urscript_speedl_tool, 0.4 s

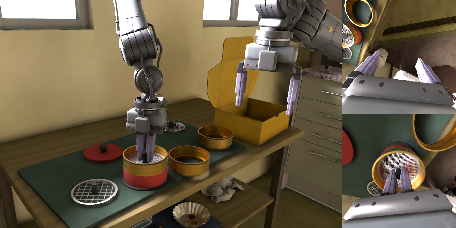R -56 367 713, -2 100 -8, 97 0 -23, 13. L 205 180 606, 0 100 0, 89 0 -45, 94. Camera 444, 1 33 94, 100 -3 0

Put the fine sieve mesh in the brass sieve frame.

speedl(in_tool([0.001, -0.001, 0.003, 0.00, 0.00, 0.00]), a=5) # right
rq_move(169) # right
speedl(in_tool([0.000, 0.000, 0.000, 0.00, 0.00, 0.00]), a=5) # left
rq_move(0) # left
